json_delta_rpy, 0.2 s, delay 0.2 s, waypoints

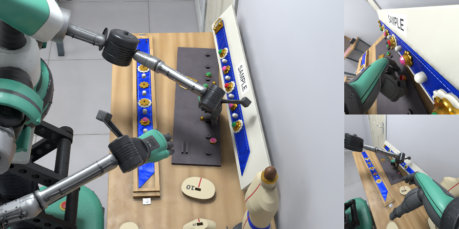R 391 -242 277, -21 37 -91, 80 60 6, 96, tips 15 -12 123, 21 106 124, 4 106 125, -13 107 122, -28 104 102. L 631 117 16, 0 0 -100, -13 -99 0, 7, tips 18 -31 107, 18 -61 108, 7 -44 69, -9 -40 61, -21 -40 55. Base. Camera 394 -1116 1305, 6 70 -71, 100 -6 2

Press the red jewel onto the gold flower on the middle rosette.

{"right": {"position": {"x": -0.3, "y": 0.1, "z": 0.9}, "rotation": {"roll": -0.4, "pitch": 0.3, "yaw": 0.0}, "thumb": {"thumb_x": 0.0, "thumb_y": 0.1, "thumb_z": 0.0}}, "left": {"position": {"x": -29.8, "y": 10.6, "z": 51.3}, "rotation": {"roll": 0.2, "pitch": -0.1, "yaw": -0.2}, "grip": 0.00, "thumb": {"thumb_x": 0.2, "thumb_y": -6.7, "thumb_z": -3.5}, "index": {"index_x": 0.9, "index_y": 8.0, "index_z": -4.4}, "middle": {"middle_x": 0.0, "middle_y": 0.0, "middle_z": -4.3}, "ring": {"ring_x": 0.0, "ring_y": 0.1, "ring_z": -3.9}, "little": {"little_x": -0.3, "little_y": -0.7, "little_z": -2.8}}, "base": {"forward": 0.3, "left": 0.5, "turn_left": 0.0}}
